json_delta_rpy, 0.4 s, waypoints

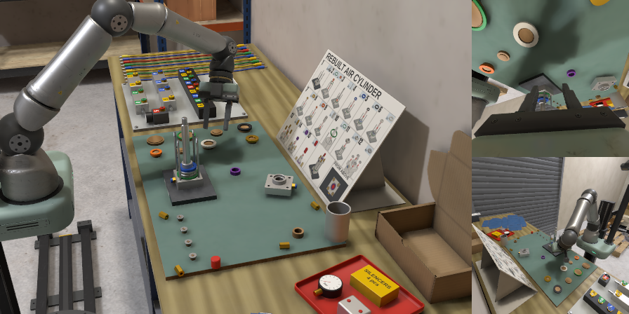R 557 31 977, -25 -51 -82, 90 -44 0, 48. Base. Camera 242 -1351 1667, 23 84 -49, 96 -27 -1

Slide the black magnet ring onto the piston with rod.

{"arm": {"position": {"x": 49.1, "y": 67.2, "z": -25.4}, "rotation": {"roll": 0.6, "pitch": -0.3, "yaw": 16.3}, "grip": 0.55}}
